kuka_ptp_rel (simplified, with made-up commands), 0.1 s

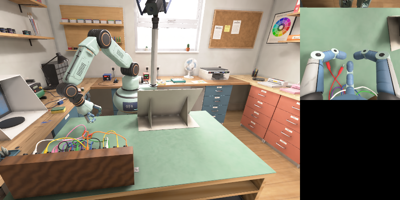R joints 34 45 92 7 70 -91, 348 -226 911, -39 34 -86, 62 78 3, 20, tips 0 -18 133, 15 9 132, -15 9 133. Torso joints 307. Base. Camera 1140 12 1339, -92 13 -38, 13 99 1

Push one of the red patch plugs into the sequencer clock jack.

PTP_REL {A1 0.11, A2 3.18, A3 -4.36, A4 1.00, A5 1.32, A6 -5.87}
GRIP(20.4)
